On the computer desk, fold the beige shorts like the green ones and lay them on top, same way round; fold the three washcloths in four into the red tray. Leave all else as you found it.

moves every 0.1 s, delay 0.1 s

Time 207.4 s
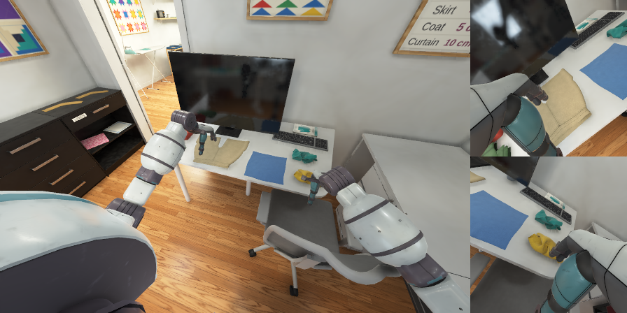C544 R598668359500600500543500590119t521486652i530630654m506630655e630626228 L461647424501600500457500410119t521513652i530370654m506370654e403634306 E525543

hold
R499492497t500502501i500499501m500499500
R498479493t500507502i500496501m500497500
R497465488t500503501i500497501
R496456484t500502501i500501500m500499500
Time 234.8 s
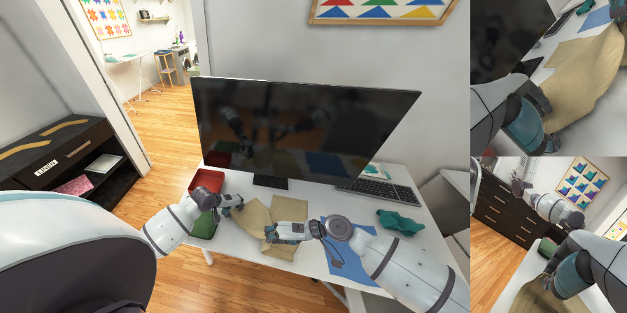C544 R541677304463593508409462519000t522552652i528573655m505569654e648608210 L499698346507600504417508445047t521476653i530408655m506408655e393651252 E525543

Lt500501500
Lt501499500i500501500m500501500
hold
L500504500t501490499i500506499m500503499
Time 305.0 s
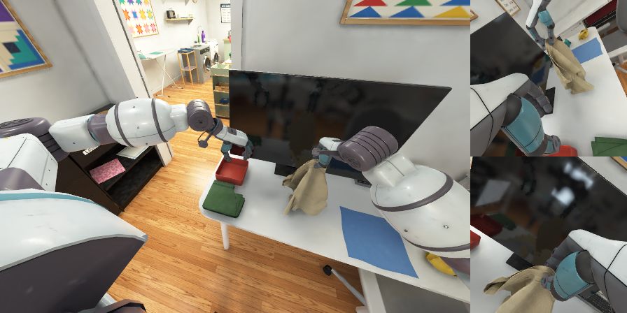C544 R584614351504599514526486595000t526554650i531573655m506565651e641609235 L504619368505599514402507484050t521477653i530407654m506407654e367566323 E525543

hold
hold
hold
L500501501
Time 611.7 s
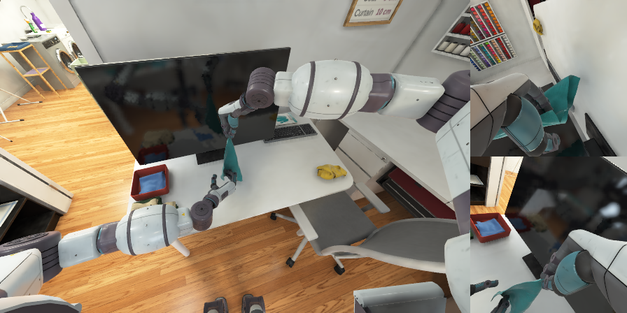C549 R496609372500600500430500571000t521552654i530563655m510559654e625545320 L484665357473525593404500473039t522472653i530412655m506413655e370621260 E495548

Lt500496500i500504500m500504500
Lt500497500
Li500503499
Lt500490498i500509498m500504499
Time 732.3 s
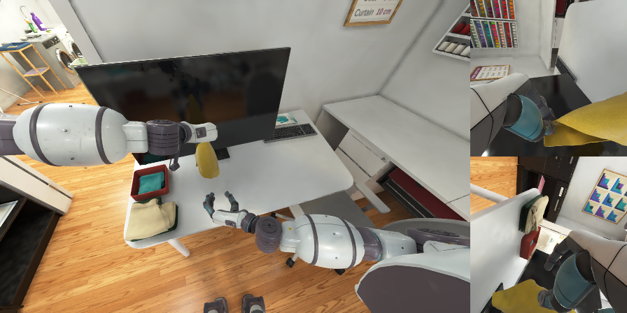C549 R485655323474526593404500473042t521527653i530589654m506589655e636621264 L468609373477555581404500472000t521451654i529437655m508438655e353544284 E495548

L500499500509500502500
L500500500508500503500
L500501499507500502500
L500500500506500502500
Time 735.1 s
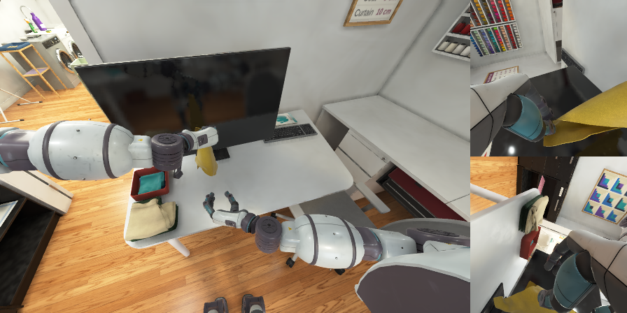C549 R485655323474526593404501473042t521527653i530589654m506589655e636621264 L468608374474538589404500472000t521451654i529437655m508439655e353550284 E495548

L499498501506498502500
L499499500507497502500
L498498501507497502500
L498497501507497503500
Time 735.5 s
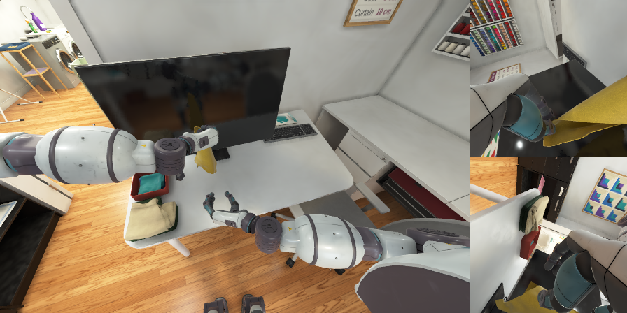C549 R485655323474526593404501473042t521527653i530589654m506589655e636621264 L467607374470530590405500468000t521451654i529437655m508439655e354554285 E495548

L498497501507497503500
L498498501507497503500
L499498501507497503500
L499498501507497503500
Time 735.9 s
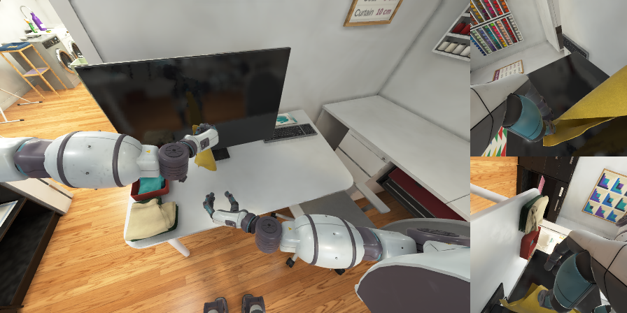C549 R485655323474526593404501473042t521527653i530589654m506589655e636621264 L466606375465520592407500465000t521451654i529437655m508439655e356557287 E495548

L499497501508497502500e506506506
L498497502508496502500
L498498501507496503500
L498498501507497503500
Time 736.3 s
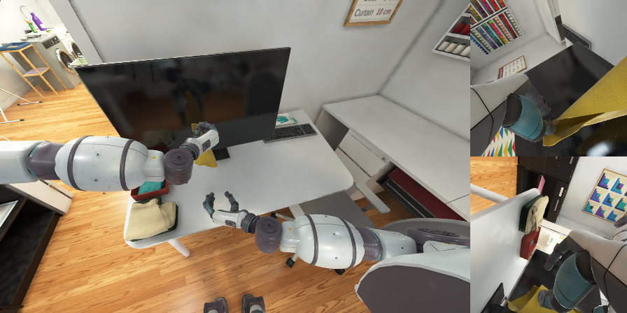C549 R485655323474526593404501473042t521527653i530589654m506589655e636621264 L465604375460510591408500460000t521451654i529437655m508439655e358560289 E495548

L499497500507497503500
L498497500507497503500
L499498501507497504500
L498499501507497504500
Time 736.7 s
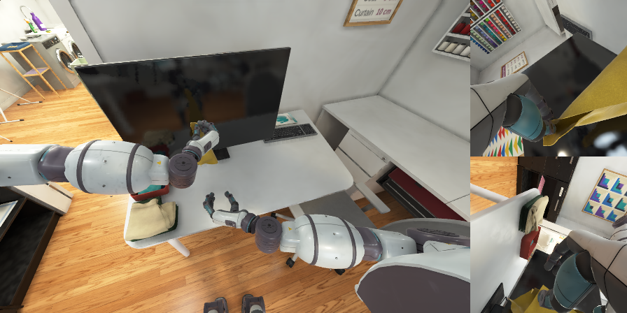C549 R485655323474526593404501473042t521527653i530589654m506589655e636621264 L464603376456499590410500456000t521451654i529437655m508439655e360563290 E495548

L499498501507496504500
L498497501506496503500
L499497501506497503500
L498498501507497504500
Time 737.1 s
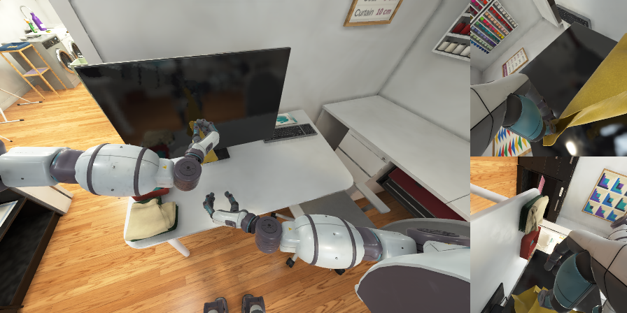C549 R485655323474526593404501473042t521527653i530589654m506589655e636621264 L464601376453489587412500452000t521451654i529437655m508439655e362565292 E495548

L498498501507497504500e507504506
L498498501506497503500
L499497501506497503500
L499499501505497503500
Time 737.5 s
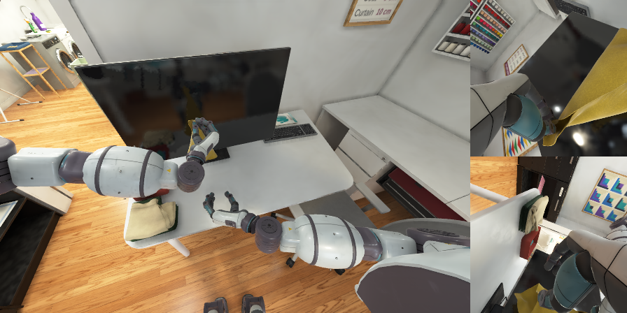C549 R485655323474526593404501473042t521527653i530589654m506589655e636621264 L463600376450479584414500449000t521451654i529437655m508439655e364567294 E495548

L499499501504498502500
hold
hold
hold
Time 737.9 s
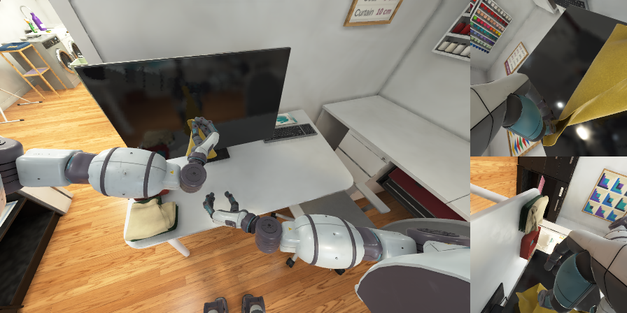C549 R485655323474526593404501473042t521527653i530589654m506589655e636621264 L462599376449476582415501447000t521451654i529437655m508439655e365568295 E495548

hold
hold
hold
hold
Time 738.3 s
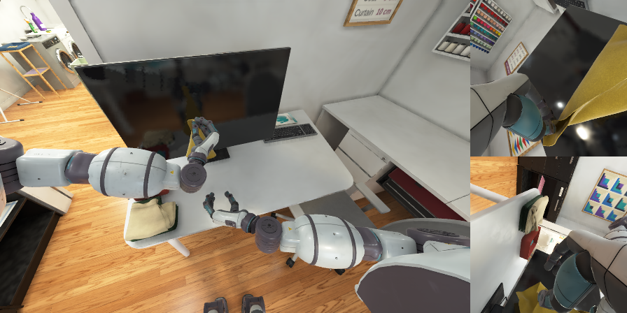C549 R485655323474526593404501473042t521527653i530589654m506589655e636621264 L462599376449476582415501447000t521451654i529437655m508439655e365568295 E495548

hold
hold
hold
hold
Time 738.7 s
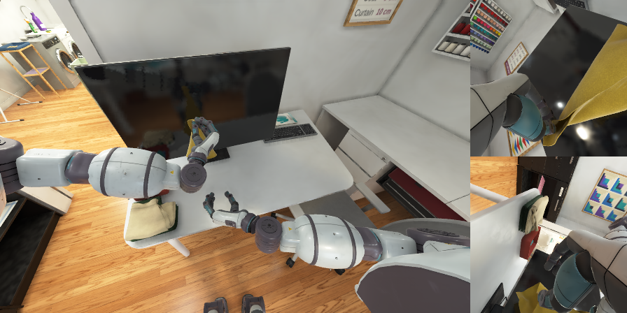C549 R485655323474526593404501473042t521527653i530589654m506589655e636621264 L462599376449476582415501447000t521451654i529437655m508439655e365568295 E495548

hold
hold
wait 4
Rm500501500
R497501501502502500500
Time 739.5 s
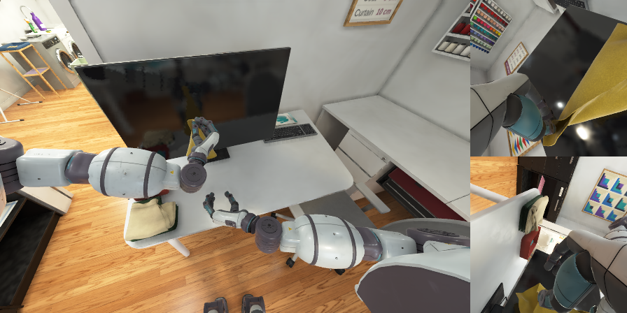C549 R485655323474526593404501473042t521527653i530589654m506589655e636621264 L462599376449476582415501447000t521451654i529437655m508439655e365568295 E495548

R493501502504504500500t500498500i500501500m500501500
R488501502506506500500m500501500
R485500504508507500500t500497500i500502500m500502500e477524494
R482501505509508500500e472528493
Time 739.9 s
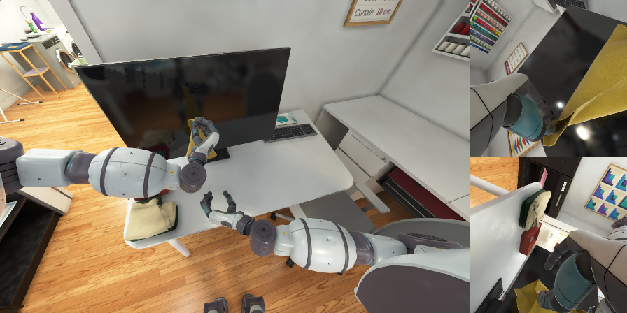C549 R481655324481518596402502480045t521525653i530590654m506591655e629629262 L462599376449476582415501447000t521451654i529437655m508439655e365568295 E495548

R481501506510509500500i500502500m500502500e468530491
R480502507510510500500i500502500e465530489 L500500500
R479500508510510501500t500498501i500502500m500502500e464528490
R479499508510509501500
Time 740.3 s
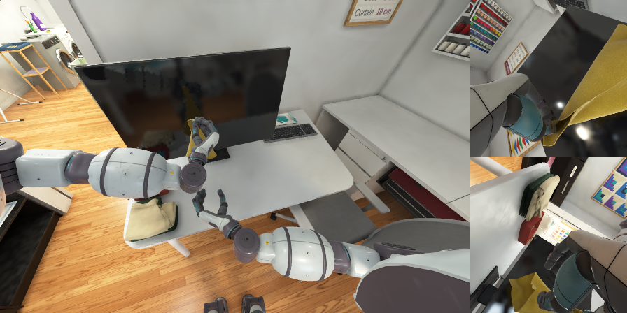C549 R474654327494504600400504493049t521524653i530593654m506593655e616641259 L462599377449476582415501447000t521451654i529437655m508439655e365568295 E495548

R479501508510509500500i500502500
R478500510510510500500t501499500m500501500
R477500511510510500500
R476499512510509500500t500499500i500501500m500501500
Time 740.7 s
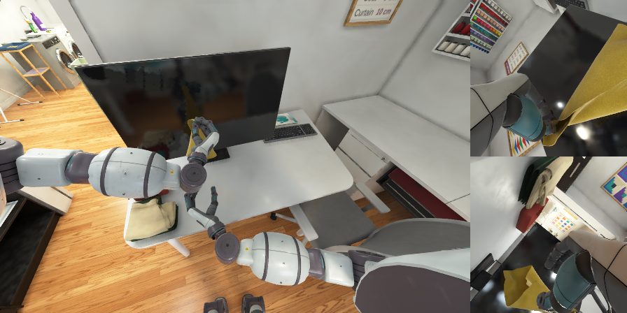C549 R466654331507490599400503508052t521522653i530594654m506594655e599650255 L462599376449476582415501447000t521451654i529437655m508439655e365568295 E495548

R475498513510509500500t500499500m500501500
R476498513509509500500t500498500i500501500m500502500e459512505
R478498512508508500500m500501500
R482498511507506500500i500501500m500501500
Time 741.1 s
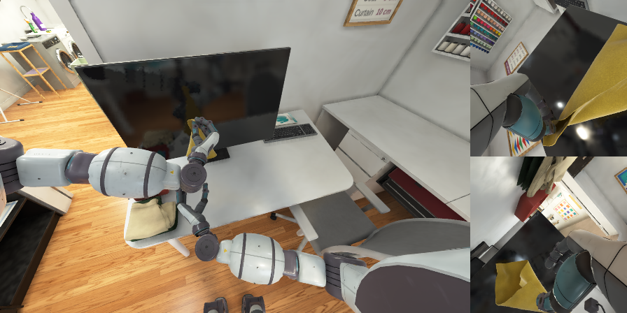C549 R457652336519477595402501520055t521520653i530595654m506596655e583655257 L462599376449476582415501447000t521451654i529437655m508439655e365568295 E495548

R486498509505505500500
R492499505503503500500
hold
hold
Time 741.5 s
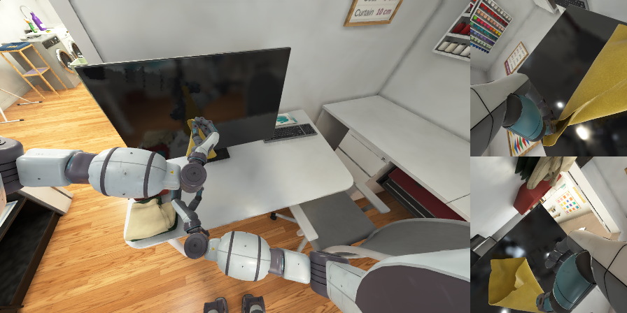C549 R453652338524472593403500525055t521520653i530596654m506596655e576657257 L462599376449476582415501447000t521451654i529437655m508439655e365568295 E495548

hold
R500499503
R499498507t500501500i500499500m500499500
R498498511500501500500
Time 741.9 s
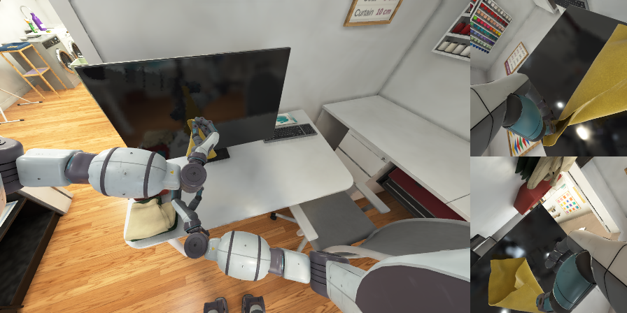C549 R453651340524472593403500525055t521520653i530596654m506596655e576657258 L462599376449476582415501447000t521451654i529437655m508439655e365568295 E495548

R498498514
R499497515500502500500
R499496516t500501500i500499500m500499500
R499496516500502500500
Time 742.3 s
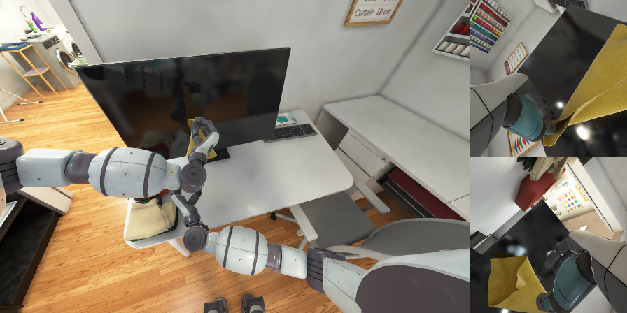C549 R452650345526472592404500527054t521521653i530595654m506595655e573656260 L462599376449476582415501447000t521451654i529437655m508439655e365568295 E495548

R499496517t500502500m500498500
R499496516499501500500t500503500i500499500
R500497516499501500500t500507499i500496500m500497499
R501496517500501500500t500501500i500499500m500499500
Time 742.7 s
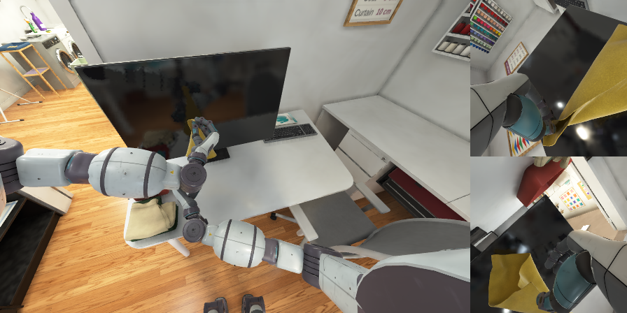C549 R452649352528473592404500529048t522524653i530593654m506593655e571656263 L462599376449476582415501447000t521451654i529437655m508439655e365568295 E495548

R502496518i500499500m500499500e499496512
R503495518t500498500e501495513
R504496517i500499500m500499500e502495511
R505495516t500501500
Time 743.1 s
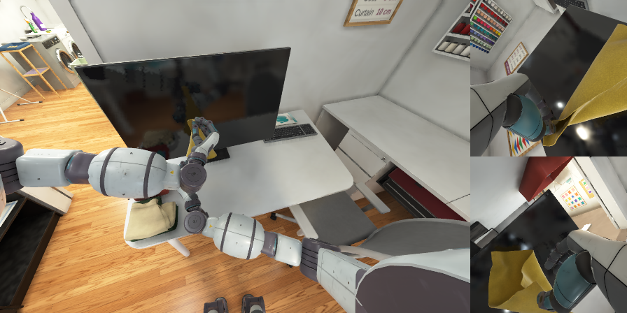C549 R453647359528472592404500530048t521524653i530592654m506592654e571654267 L462599376449476582415501447000t521451654i529437655m508439655e365568295 E495548

R507496513m500499500
R510498510t500503500i500499500
R512498508t500507499i500496499m500498499
R515498506t500501500i499500500m500499500
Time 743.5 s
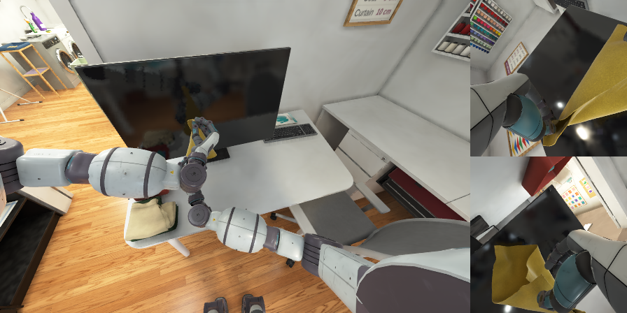C549 R457646364528472592404500529043t522527653i530590654m506591654e574653269 L462599376449476582415501447000t521451654i529437655m508439655e365568295 E495548

R517499504t500504500i500497500m500498500
R517499500t500498501i500501501m500500501
R516499497t500502500i500499500
R515499494t500498500m500499500
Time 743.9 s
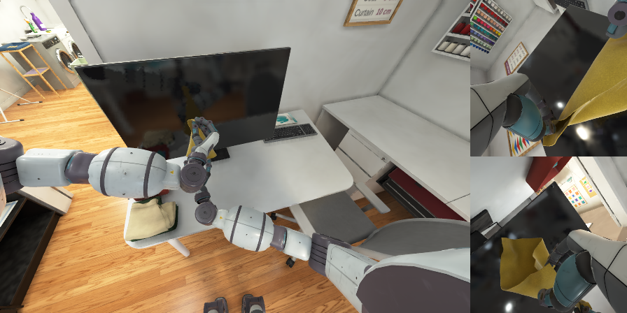C549 R464645365528472592404500529041t521528653i530589655m506590655e580652268 L462599376449476582415501447000t521451654i529437655m508439655e365568295 E495548

R513500494t500499500i500499500
R511500494
R508500495
hold
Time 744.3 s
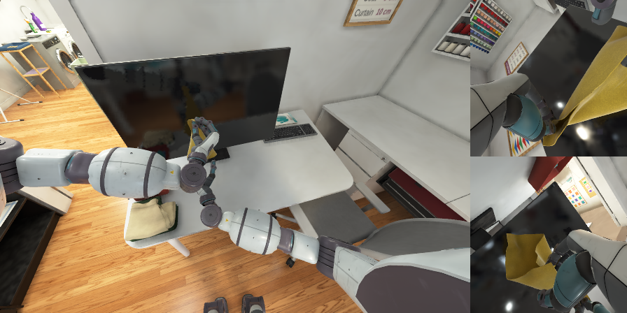C549 R468645362528472592404500529041t521528653i530589655m506589654e585651266 L462599376449476582415501447000t521451654i529437655m508439655e365568295 E495548

hold
R500500500
Re501499503
hold
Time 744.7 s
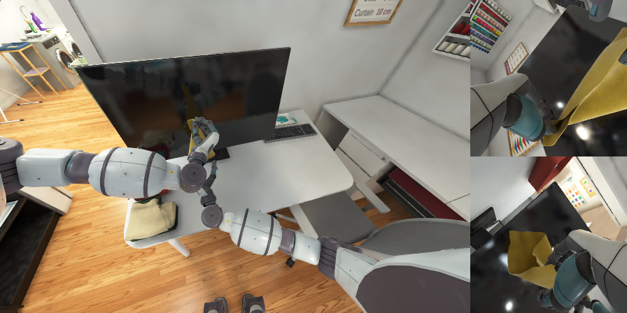C549 R469645362528472592404500529041t521528653i530589655m506589654e585651266 L462599376449476582415501447000t521451654i529437655m508439655e365568295 E495548

hold
hold
hold
hold
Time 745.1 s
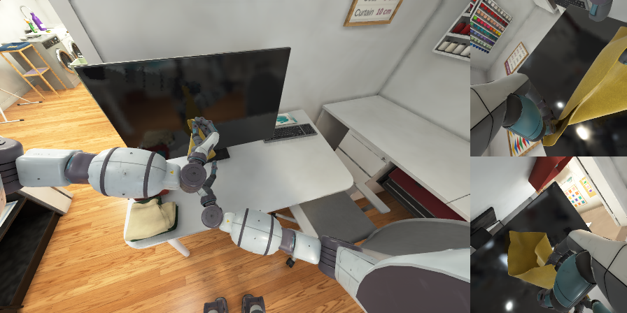C549 R469645362528472592404500529041t521528653i530589655m506589654e585651267 L462599376449476582415501447000t521451654i529437655m508439655e365568295 E495548

hold
hold
hold
hold
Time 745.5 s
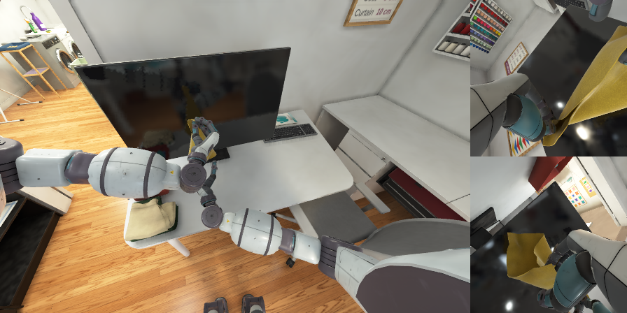C549 R469645362528472592404500529041t521528653i530589655m506589654e585651267 L462599376449476582415501447000t521451654i529437655m508439655e365568295 E495548

hold
hold
hold
hold
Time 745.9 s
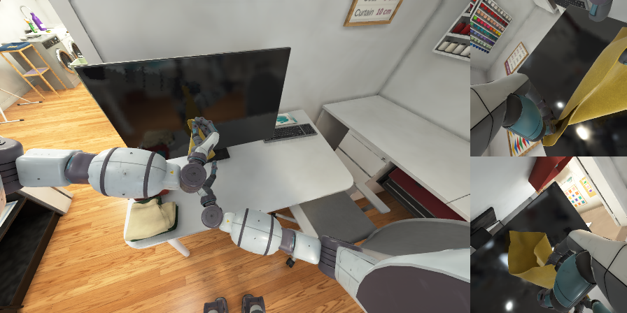C549 R469645362528472592404500529041t521528653i530589655m506589654e585651267 L462599376449476582415501447000t521451654i529437655m508439655e365568295 E495548

hold
hold
hold
hold
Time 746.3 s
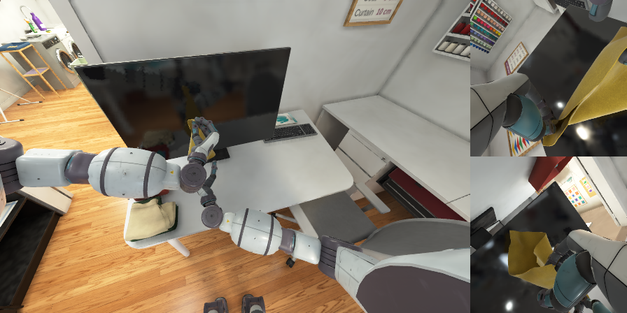C549 R469645362528472592404500529041t521528653i530589655m506589654e585651267 L462599376449476582415501447000t521451654i529437655m508439655e365568295 E495548

hold
hold
hold
hold
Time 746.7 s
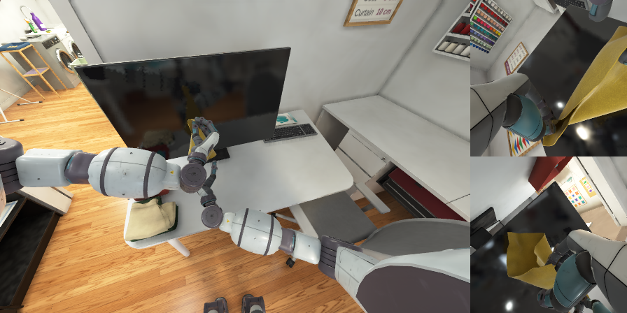C549 R469645362528472592404500529041t521528653i530589655m506589654e585651267 L462599376449476582415501447000t521451654i529437655m508439655e365568295 E495548

hold
hold
hold
hold
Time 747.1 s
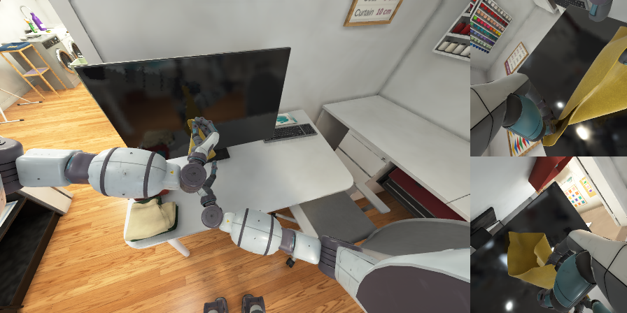C549 R469645362528472592404500529041t521528653i530589655m506589654e585651267 L462599376449476582415501447000t521451654i529437655m508439655e365568295 E495548

hold
hold
hold
hold
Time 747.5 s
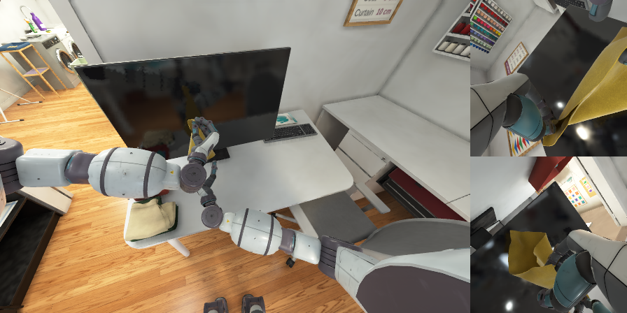C549 R469645362528472592404500529041t521528653i530589655m506589654e585651267 L462599376449476582415501447000t521451654i529437655m508439655e365568295 E495548

hold
hold
hold
hold
hold
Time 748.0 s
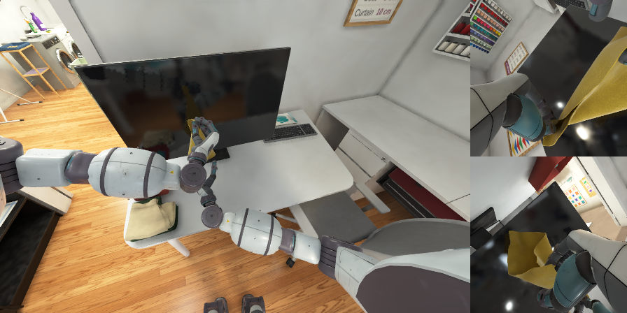C549 R469645362528472592404500529041t521528653i530589655m506589654e585651267 L462599376449476582415501447000t521451654i529437655m508439655e365568295 E495548

hold
hold
hold
hold
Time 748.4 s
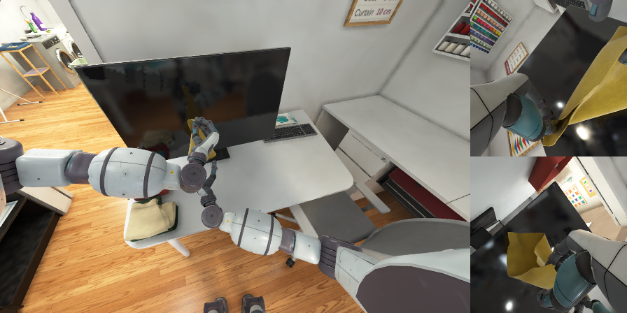C549 R469645362528472592404500529041t521528653i530589655m506589654e585651267 L462599376449476582415501447000t521451654i529437655m508439655e365568295 E495548

R500499501t500501500i500499500m500499500
R500499502t500503500i500498500
R499499503t501514497i500491498m500495499
R498500503t500503500i500498500m500497500
R498500502t500503500i500496500m500495500
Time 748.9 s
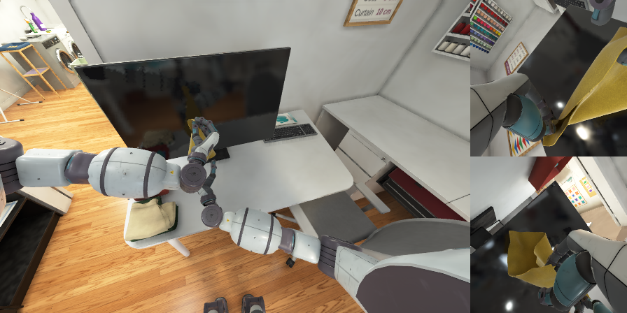C549 R468645363528472592404500529027t522536652i530583654m506585654e585651267 L462599376449476582415501447000t521451654i529437655m508439655e365568295 E495548

R498500501t499499501m500496500
R498500501t500502500i500496500m500495500
R498500501t500503500i500496500m500495500
R498500501t500503500i500496500m500496500
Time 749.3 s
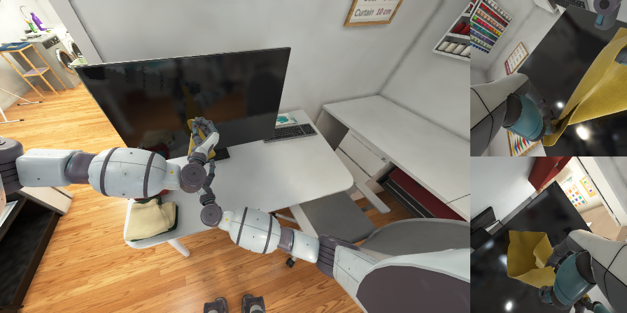C549 R467645363528472592404500529024t522536653i530580654m506580654e584651268 L462599376449476582415501447000t521451654i529437655m508439655e365568295 E495548

R497500501t500504500i500495500m500495500
R497500501t500507500m500495500
R497500500t500503500i500496500
R498500500t500503500i500496500m500495500
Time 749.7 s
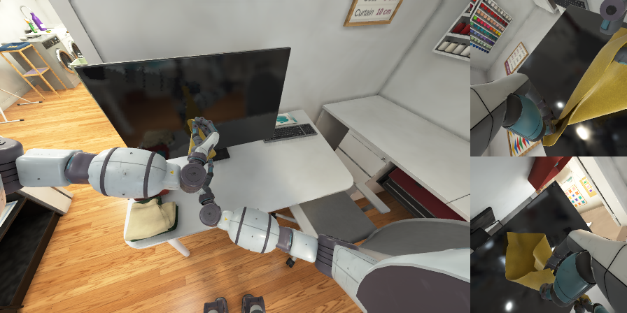C549 R466645364528472592404500529013t522541653i530575654m506574654e583651268 L462599376449476582415501447000t521451654i529437655m508439655e365568295 E495548

R498500500t500503500i500496500m500495500
Ri500496500m500495500
Rt500504500i500496500m500495500
Rt499504500i500496500m500495500
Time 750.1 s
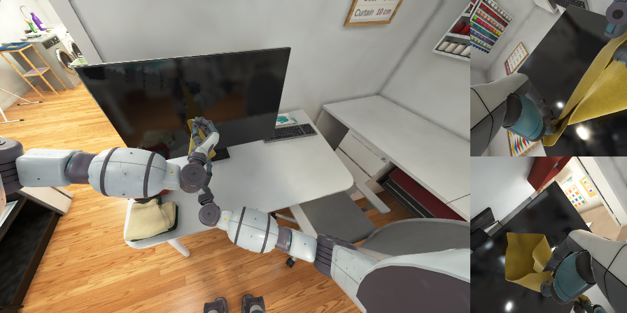C549 R466645364528472592404500529005t522544653i530571654m506569654e582651268 L462599376449476582415501447000t521451654i529437655m508439655e365568295 E495548

Ri500495500m500495500
Rt500504500i500495500m500495500
Rt500504500i500495500m500495500
Rt500504500i500495500
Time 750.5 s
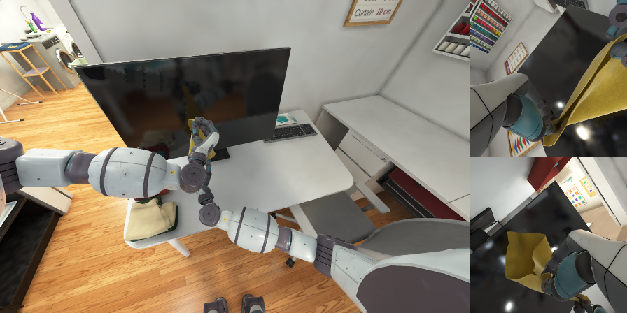C549 R466645364528472592404500529000t521547654i530566655m506563655e582651268 L462599376449476582415501447000t521451654i529437655m508439655e365568295 E495548

Rt500506500i500494499
Rt500505499
Rt502518494i499487495m500494497
Rt503531487i498478491m501490494
Rt505539482i498473487m501487493
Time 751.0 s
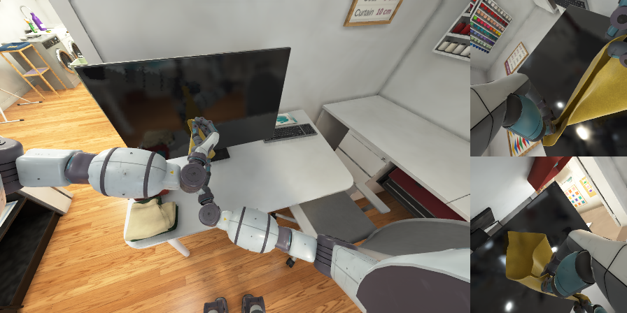C549 R466645364528472592404500529000t521548654i530565655m506561655e582651268 L462599376449476582415501447000t521451654i529437655m508439655e365568295 E495548

hold
Rt505537483i495475488
R500500500m503491495
hold
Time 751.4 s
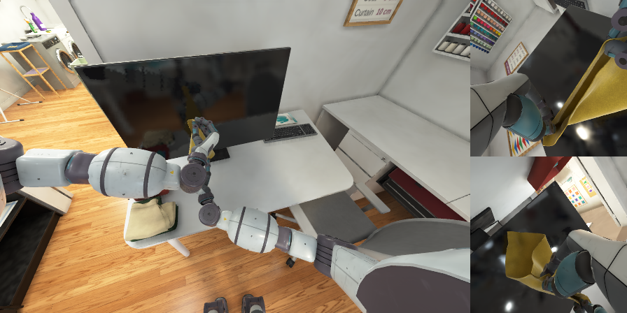C549 R466645364528472592404500529000t520550653i531564655m504558653e582651268 L462599376449476582415501447000t521451654i529437655m508439655e365568295 E495548

hold
Rm500489494
hold
hold
